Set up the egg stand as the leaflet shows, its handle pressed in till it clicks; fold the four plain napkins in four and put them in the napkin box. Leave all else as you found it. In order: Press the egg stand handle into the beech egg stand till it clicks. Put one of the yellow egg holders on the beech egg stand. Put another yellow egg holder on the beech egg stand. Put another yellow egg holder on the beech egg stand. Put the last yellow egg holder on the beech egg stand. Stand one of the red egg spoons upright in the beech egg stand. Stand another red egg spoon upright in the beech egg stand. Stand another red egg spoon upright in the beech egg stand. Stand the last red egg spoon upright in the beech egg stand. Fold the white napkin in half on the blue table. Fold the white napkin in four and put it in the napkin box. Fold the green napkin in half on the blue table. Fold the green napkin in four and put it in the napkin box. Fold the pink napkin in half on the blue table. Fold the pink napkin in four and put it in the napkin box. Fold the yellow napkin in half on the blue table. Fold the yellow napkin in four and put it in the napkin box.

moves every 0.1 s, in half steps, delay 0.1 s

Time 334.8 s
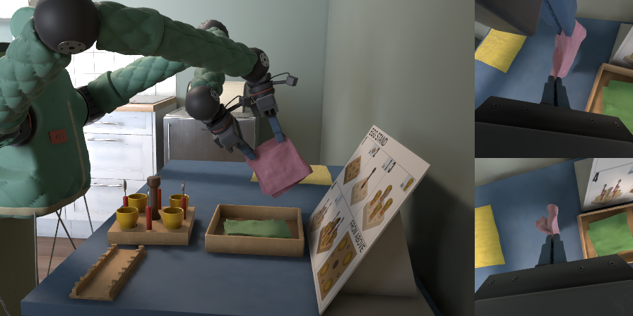C512 R533556550535594497493500400003e422485468 L514567552559573534512534407003e478484653

R497506499502498520500e528518519 L491494500484506520500
R498506501501498518500 L493498499484504520500
R498506501501496518500 L495498498484504520500
R497508499500496521500 L494500497484504520500
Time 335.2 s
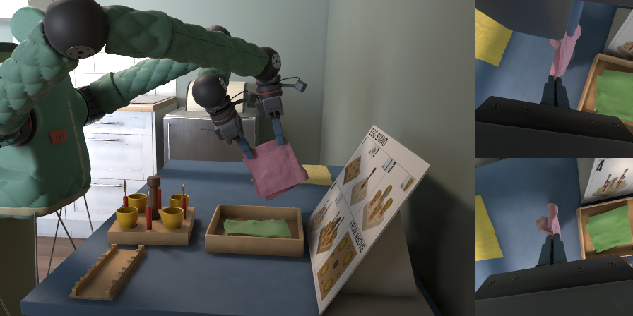C512 R533559550519598499495500400003e426487470 L513567551546586521502523403003e482489662

R497510499500498521500 L494500497484502520500
R497512499502498520500 L494500497485502522500
R498512496502498520500 L494500497485502522500e515538524
R498516496503498521500 L494498497483500523500
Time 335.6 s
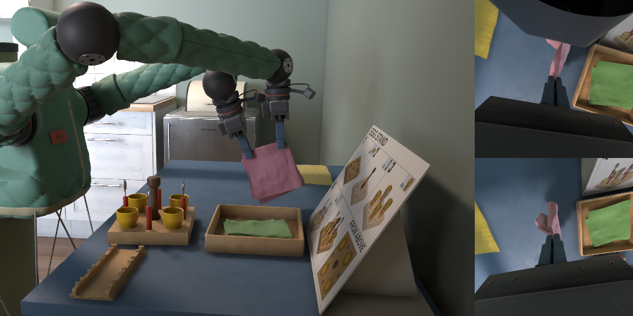C512 R533561549506600501497501400003e430491473 L512568550534593512498513401003e484495669

R496518497502498520500 L494498497485500522500
R498516496501498518500 L494500497486500519500
R499514498500498516500 L495498496488500516500
R497508499500498512500 L496498497491500512500
